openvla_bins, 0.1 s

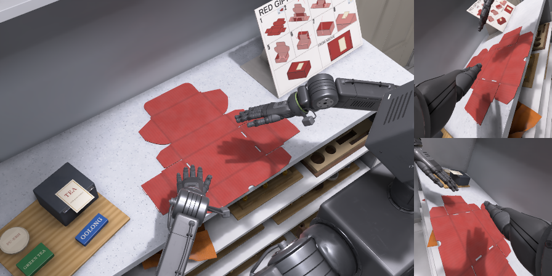R 159 -9 1316, -19 75 63, -93 -35 14, 25, tips 47 87 63, 22 121 81, 4 129 86, -14 122 82, -34 104 71. L -27 160 1243, -1 53 85, 2 85 -53, 25, tips 46 -87 63, 22 -121 81, 3 -129 86, -14 -121 82, -33 -101 75. Base. Camera 2021, 1 -61 -79

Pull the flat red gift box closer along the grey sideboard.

141 128 136 137 129 126 80 128 128 128 128 128 128 128 128 128 128 128 128 128 128 128 128 128 128 128 128 128 81 128 128 128 128 128 128 128 128 128 128 128 128 128 128 128 128 128 128
